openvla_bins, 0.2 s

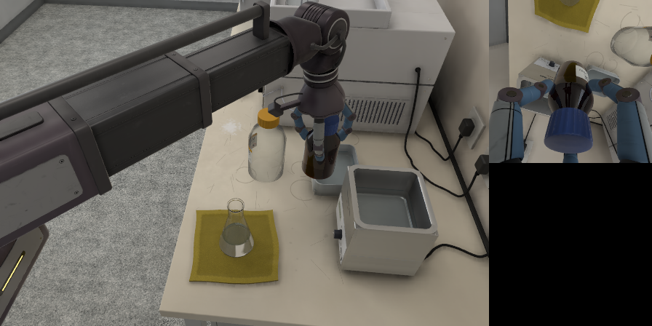R 157 -44 792, 15 70 70, 22 -72 66, 63, tips 0 -38 146, 34 20 146, -36 21 146. Camera 804, 0 -70 -71

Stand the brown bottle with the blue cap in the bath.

164 138 118 128 135 136 87 128 128 128 128 128 128 128 128 128
